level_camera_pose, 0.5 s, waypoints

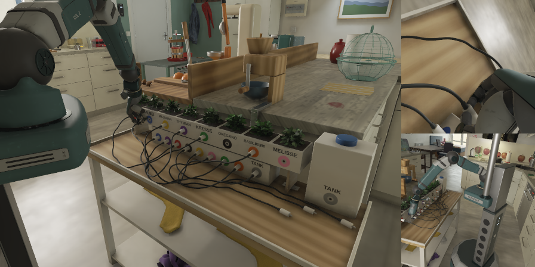R -254 401 1072, 54 84 -8, -68 49 55, 2, tips 18 35 105, 18 58 107, 6 46 61. Base. Camera 504, 0 39 92, 100 1 0
R436600518554584492432549555002t500500500i500500500m500500500 B500500500

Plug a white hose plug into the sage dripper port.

R438601519554582482431556547000t501514493i504484489m500499501
